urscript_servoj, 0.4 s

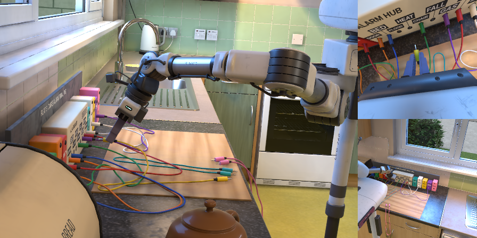R joints -62 110 92 107 91 61 -44, 821 53 89, 47 -4 -88, -9 -100 0, 10. Torso joints 630. Base. Camera 705 1407 456, -4 -97 -22, -100 3 7
servoj([-1.0809, 1.9155, 1.6070, 1.8603, 1.5894, 1.0651, -0.7695])
rq_move(231)
set_torso([0.630])
set_base([0.000, 0.000, 0.0000])

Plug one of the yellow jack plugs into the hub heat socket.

servoj([-0.9696, 1.8945, 1.6644, 1.7245, 1.6250, 1.0766, -0.8290])
rq_move(254)
set_base([0.000, 0.000, -0.0001])
